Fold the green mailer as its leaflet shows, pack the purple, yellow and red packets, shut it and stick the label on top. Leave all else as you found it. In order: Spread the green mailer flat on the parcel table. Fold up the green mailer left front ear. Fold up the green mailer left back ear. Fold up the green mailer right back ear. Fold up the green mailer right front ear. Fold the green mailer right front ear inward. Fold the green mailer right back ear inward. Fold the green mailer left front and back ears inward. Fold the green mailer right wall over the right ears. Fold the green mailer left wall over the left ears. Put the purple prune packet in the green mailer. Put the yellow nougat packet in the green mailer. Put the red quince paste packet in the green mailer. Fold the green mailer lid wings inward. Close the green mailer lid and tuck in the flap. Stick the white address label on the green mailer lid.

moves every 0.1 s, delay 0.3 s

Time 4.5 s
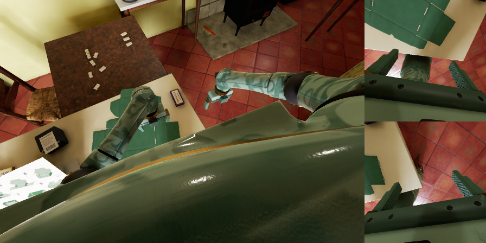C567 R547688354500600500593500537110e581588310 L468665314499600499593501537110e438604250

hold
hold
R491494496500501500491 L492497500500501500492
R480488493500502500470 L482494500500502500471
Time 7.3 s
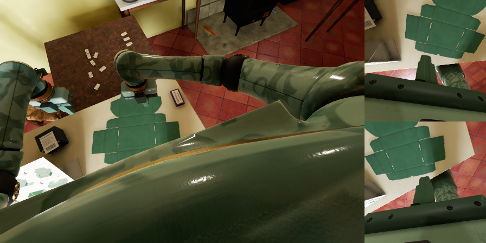C567 R464640327500600500599500512000e536582319 L390640318500600500599500513000e398589247

R500521500e499519502 L500521500e497519499
R500524500e499521501 L500524500e497521499
R500526500e499523499 L500526499e498522498
R500526499e499523499 L500526499e499522499
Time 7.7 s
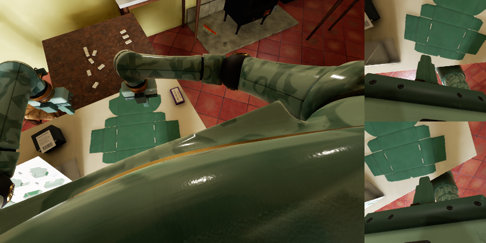C567 R464640327500600501599500512000e536580319 L390639318500600499599500513000e396587247

R501523499e500521500 L501524500e498521499
R501521499e500520501 L501521500e498520499
R500521500e500520501 L500520500e498520499
R500521500e499520501 L500520500e498520499
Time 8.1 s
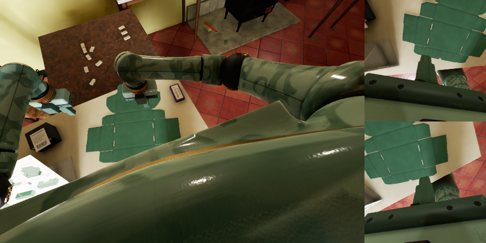C567 R464641327500600500599500512000e536581319 L390641318500600499599500513000e395587246

R500520500e500520501 L500520500e498520499
R500519500e500520502 L500519500e498520499
R501520499e500521502 L500520500e498521499
R501522499e500522501 L500522500e498521499
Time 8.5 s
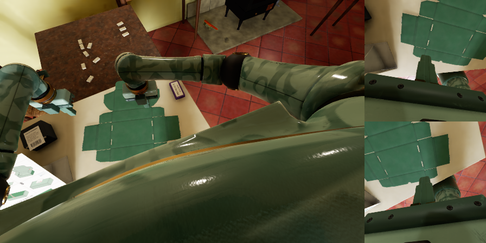C567 R464641327500600500599500512000e536580319 L390641317500600499599500513000e395586246

R500522500e499521501 L501522500e498521499
R500520500e499520502 L500520499e497520499
R500520500e499521502 L500521499e497521499
R500521500e500522502 L500521500e497521499
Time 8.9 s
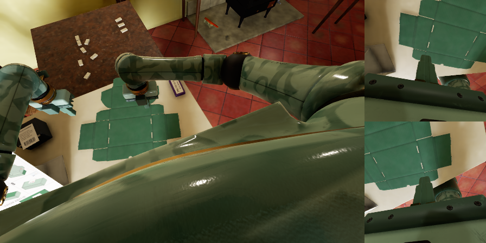C567 R465641326500600500599500512000e536580319 L390641317500600499599500513000e394586245

R500522500e500522502 L501522500e498522499
R501522500e500521502 L500522500e498522499
R501521499e500521502 L500521499e497521499
R500521499e499521502 L500521499e497520499
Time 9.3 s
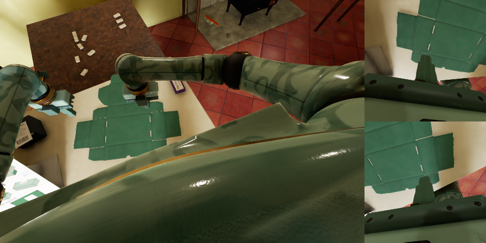C567 R465641326500600501599500512000e537580319 L391641316500600499599500513000e393585245

R500520499e499520502 L500520500e497520499
R500520500e499520503 L500520500e497520500
R501521500e500521503 L500520500e497520500
R501521500e500521503 L501520500e497520500
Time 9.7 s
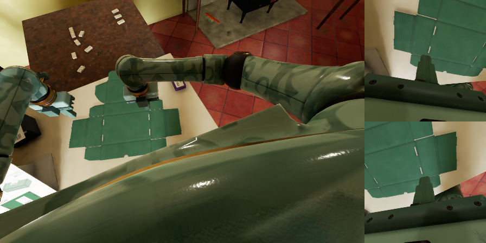C567 R465641324500600500599500512000e537580319 L391642315500600499599500513000e392585243

R500519500e499520503 L501519500e496520500
R500519500e499520504 L500520500e496520500
R500520499e500520504 L500520500e495520500
R501522499499500500500e500521504 L500521500e495520500
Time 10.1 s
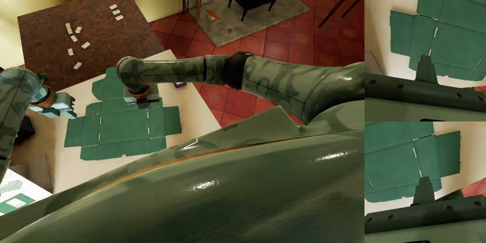C567 R466641323500600500599500512000e538580319 L392641314500600499599500513000e392585242

R501521500e500521504 L500520500e495520499
R500520500e499520505 L500520500e495519499
R500517500e499519506 L500517500e493518499
R500514500e500518507 L500514500e492517499
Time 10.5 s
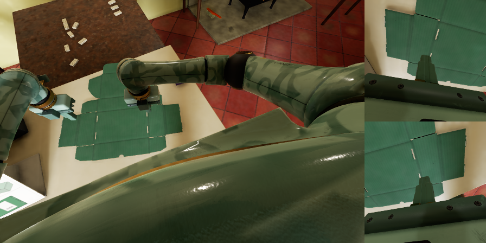C567 R467641321500600500599500512000e539580319 L392641312501600499599500513000e391584240

R500510499e499512506 L500509500501500500500e493512499
R500506499e499505504 L500505500e495505499
R500501500501500500500 Le497499500
L501501499
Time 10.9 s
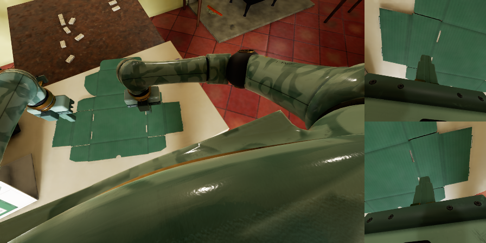C567 R467639319500600500599500512000e540579319 L393639310500600499599500513000e389583238

hold
hold
hold
R501510499 L500510499
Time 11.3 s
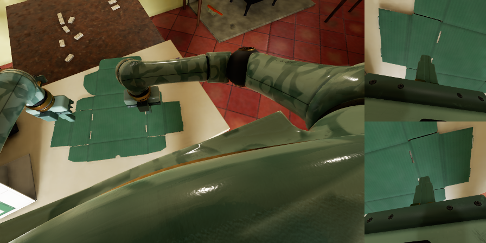C567 R467639319500600501599500512000e539579320 L393639310500600500599500513000e387583238

R502521500 L500521498
R503531500499500500500 L499531497500501501500
R503534500 L499535497
R503531500 L499532497500500501500
R502525500 L500525498
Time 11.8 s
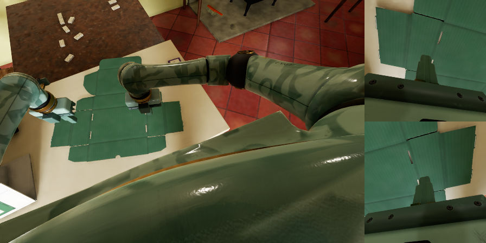C567 R468643319500600500599500512000e539581319 L393643309501600500599499513000e389584238

R501517500 L500516499
R501510500 L501510499
R504508502500499500500 L505509498500499500500
R508508505500498499500 L510509498499498499500
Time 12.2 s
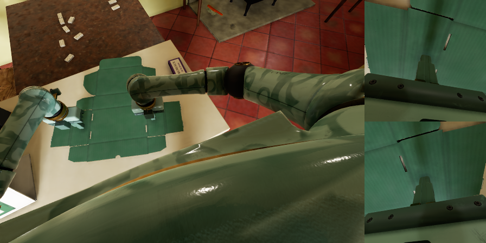C567 R469656319500600499599500512000e539586314 L393656308500600500599501512000e393588238

R515508509500496499500 L518509497499496499500
R522508513500494499500 L526509497499495499500
R526508515500494499500 L531509497500494499500
R527508516500493499500 L533509497500493499500
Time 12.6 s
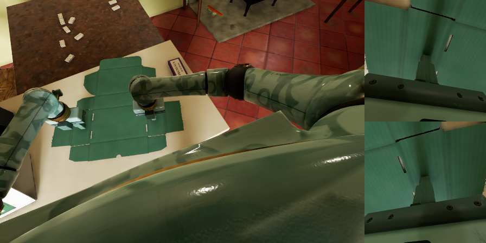C567 R470657321500600500599500514000e540586315 L393657309499600500599501514000e393589239

R527508517500493500500 L533509496499493498500
R527508517500493500500 L533509496499493498500
R526508516500494499500 L531509496500493499500
R524508515500495499500 L529509496500494499500
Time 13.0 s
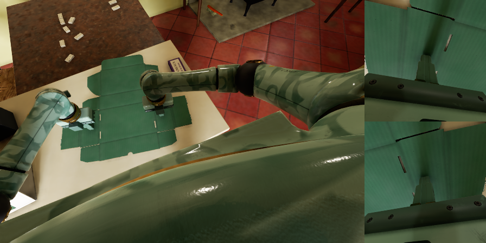C567 R479657326500600500597500523000e548585318 L404657308498600500598502522000e396591238

R520508512500496499500 L523509497499495499500
R514507508500497499500 L516507497499497499500
R508498504 L508498498
R506487503 L500487497
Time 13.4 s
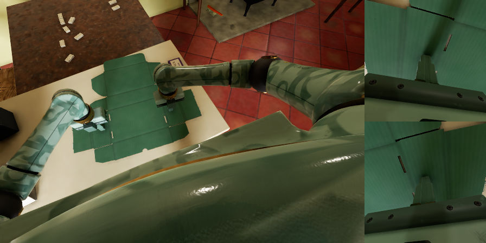C567 R488657332499600500595501532000e557584319 L415657307498600501595501531000e399594238

R514475506 L484475494500500500500
R528471510501500498500 L470471489500500501500
R541481515501500497500 L458480484499500502500
R547492519501500497500 L451492482499500503500
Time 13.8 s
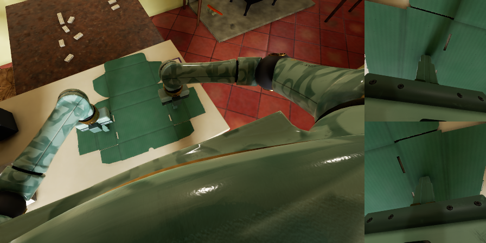C567 R492655333500600499594500535000e561582319 L419655305499600499594501534000e400595236

R551498519501500497500 L449498481499500503500
R549498518501500497500 L451498482499500503500
R541498514 L460498484
R529499510500500498500 L471499488499500502500
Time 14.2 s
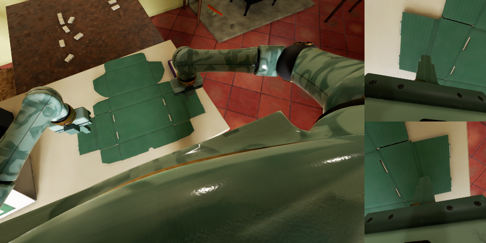C567 R508647339503600501594497535000e574576322 L403647300496600499594504534000e390589230

R515500506 L484499494
R505500502
hold
hold
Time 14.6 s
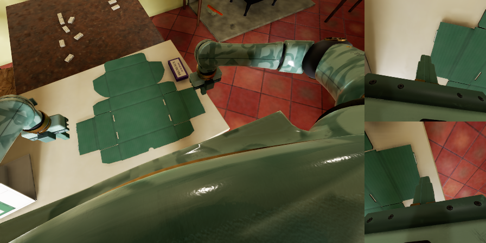C567 R525646345506600502594494535000e586571320 L386646293493600498594507534000e384584223

hold
hold
R500509500 L501510500
R499519499 L502520500
R499527499 L502527500
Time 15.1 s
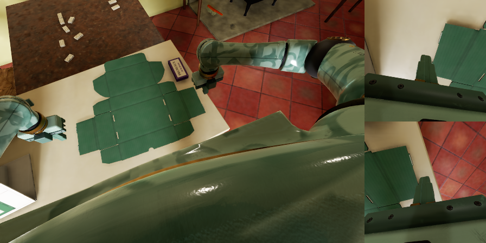C567 R526646346507600502594493535000e587571319 L384646293493600497594508534000e384584223

R499527499 L502528501
R498521498 L502521500
R498512499501501500500 L502512500
R496507498 L504508501
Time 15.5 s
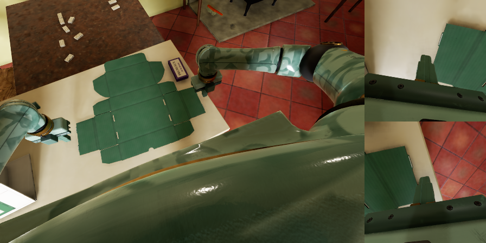C567 R526653346507600502594493535000e585574318 L385653293493600497594508534000e386586224

R493507497 L507508502
R490508496 L510508503
R488507495 L513507504500500498500
R487504495 L513504504
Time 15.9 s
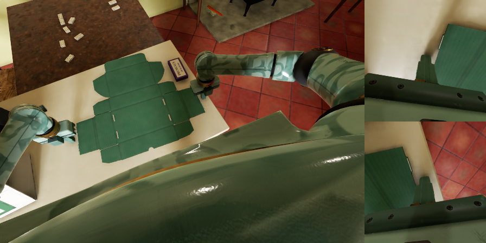C567 R525657346507600503594492534000e582577319 L385657294492600498594508534000e387588226

R488499495499500503500 L510500504e504504499
R491492497499500504500 L507492503502500497500
R495484499499500505500 L506484502502499495500
R493478497497500509500 L508478502503499492500
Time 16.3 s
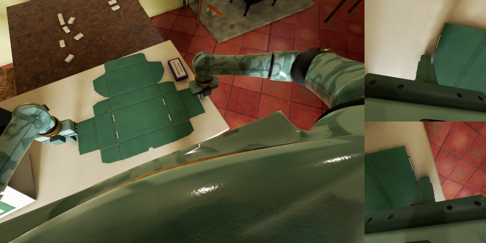C567 R524657345509600503594490534000e581577319 L387657294491600497594509534000e388588226

R489477495495500512500 L512477504505500488500
R484478494495500514500 L516478506506501486500
R481480493495500514500 L519481507505501486500
R481484492495500512500 L520485507504500488500
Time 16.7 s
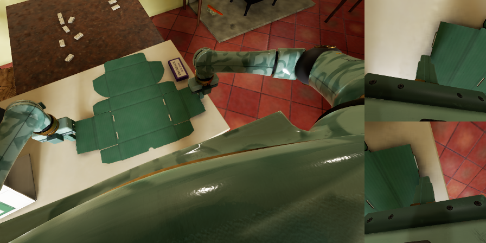C567 R522652344502600501594498534000e584575318 L389652295497600499594503535000e387588224

R484491493497500508500 L517491506503500491500
R497501498500500500500 L504502501500500499500
R511511503502500494500 L490512496498500506500
R520518507503500490500 L481519493497500510500
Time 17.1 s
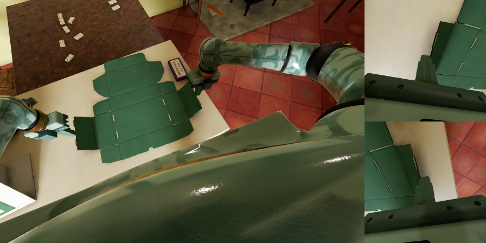C567 R516644343485599495593516534000e588573318 L394644297514599505593485534000e385585223

R522522507504500489500 L479521492496500510500
R520513507503500492500 L481513492496500508500
R516497506502500494500 L485500492498500506500
R508478502 L494493487
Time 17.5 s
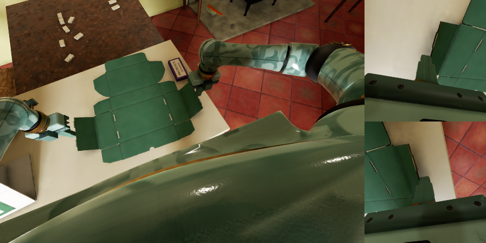C567 R519647343491600496594510534000e588573318 L392647296509600504594490534000e385586222

R495465497501500499511 L505492479
R475462490 L512490469
R455467483500500500525 L516489464500500501500
R441480478 L523491465499500501500
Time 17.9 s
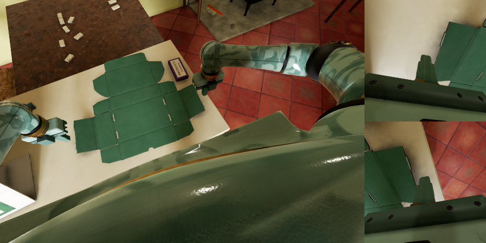C567 R525647345500600500594500534000e589572318 L386649292500600500594500534000e384585220

R436494476499500500522 L532494472499500502500
R436506476 L539500483498500503500e507509495
R442514478500500500532 L541506494498500503500e515519506
R461530484 L534515500498500503500
